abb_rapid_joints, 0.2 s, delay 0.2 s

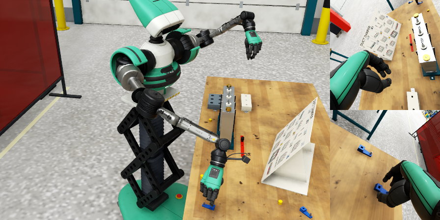R joints 85 31 -111 57 61 -78 112, 606 -339 43, -1 -2 -100, 27 -96 1, 17, tips 15 24 124, 15 69 126, 6 43 74, -10 40 66, -22 39 59. L joints 130 109 -94 115 109 -91 -23, 314 429 356, -1 0 -100, -82 57 0, 8, tips 15 -36 124, 24 -58 125, 6 -58 126, -10 -40 66, -22 -39 59. Torso joints 346. Base. Camera 1108 -1242 1012, -56 67 -49, 77 64 0
T_ROB_R: MoveAbsJ [85.0,30.6,-110.8,57.3,60.8,-78.3,112.4], vmax, fine, tool0;
T_ROB_R: g_MoveTo 17.1;
T_ROB_R: Set_thumb [14.8,24.3,124.3];
T_ROB_R: Set_index [15.2,69.2,125.6];
T_ROB_R: Set_middle [6.1,43.5,74.1];
T_ROB_R: Set_ring [-10.0,40.2,66.0];
T_ROB_R: Set_little [-21.5,39.3,59.3];
T_ROB_L: MoveAbsJ [129.9,109.4,-93.6,115.2,109.5,-91.0,-22.6], vmax, fine, tool0;
T_ROB_L: g_MoveTo 7.6;
T_ROB_L: Set_thumb [14.8,-35.6,124.3];
T_ROB_L: Set_index [24.1,-58.1,125.5];
T_ROB_L: Set_middle [5.9,-58.3,125.6];
T_ROB_L: Set_ring [-10.0,-40.2,66.1];
T_ROB_L: Set_little [-21.6,-39.4,59.3];
Set_torso [346.3];
Set_base [0.0,0.0,0.0];

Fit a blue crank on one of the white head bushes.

T_ROB_R: MoveAbsJ [83.9,29.8,-110.7,55.0,60.5,-76.8,111.2], vmax, fine, tool0;
T_ROB_R: Set_thumb [14.5,24.0,124.7];
T_ROB_R: Set_index [14.9,69.1,125.8];
T_ROB_R: Set_middle [6.1,43.5,74.2];
T_ROB_R: Set_ring [-10.0,40.2,66.1];
T_ROB_R: Set_little [-21.3,39.3,59.4];
T_ROB_L: g_MoveTo 7.8;
T_ROB_L: Set_thumb [15.2,-36.1,124.3];
T_ROB_L: Set_index [24.0,-58.3,125.6];
T_ROB_L: Set_middle [6.3,-58.9,125.5];
T_ROB_L: Set_ring [-10.0,-40.1,66.3];
T_ROB_L: Set_little [-21.3,-39.2,59.7];
Set_base [0.0,0.1,0.0];
